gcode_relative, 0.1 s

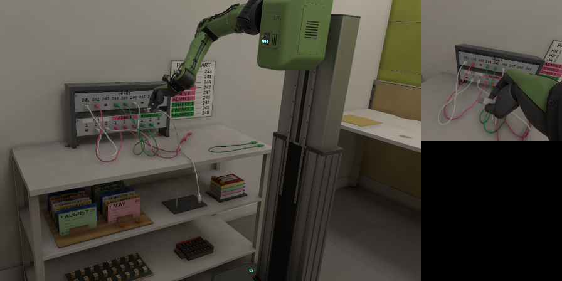R 304 -533 996, 44 -19 -88, -9 -98 16, 3, tips 16 33 124, 16 58 125, 7 45 62, -10 43 55. Base. Camera 942 915 1352, -53 -79 -30, -84 54 7

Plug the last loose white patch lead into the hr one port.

G91 G1 X0.0 Y0.0 Z0.0 A0.0 B0.0 C0.0 S0.0
